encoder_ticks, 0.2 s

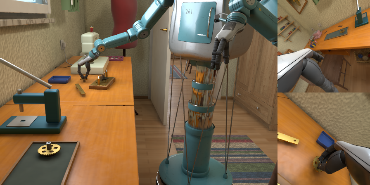R joints 4 41 8 59 21 -40 35, 376 -643 40, 0 -1 -100, 66 -75 0, 5, tips 15 36 124, 23 58 125, 7 55 125. L joints 7 39 -4 132 24 -94 36, 406 319 269, 0 0 -100, -98 -19 0, 96, tips 15 12 123, 21 -106 124, 4 -106 125. Torso joints 422. Base. Camera 1175 748 413, -65 -70 -29, -74 67 2
2096,2511,2139,2720,2285,1593,2445,5,15,36,124,23,58,125,7,55,125,2130,2494,2004,3551,2319,979,2462,96,15,12,123,21,-106,124,4,-106,125,422,0,0,2048

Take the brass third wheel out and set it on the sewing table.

2096,2511,2139,2720,2285,1593,2445,6,15,35,124,23,59,125,7,56,125,2130,2494,2004,3551,2319,979,2462,96,15,12,123,21,-106,124,4,-106,125,422,0,0,2048
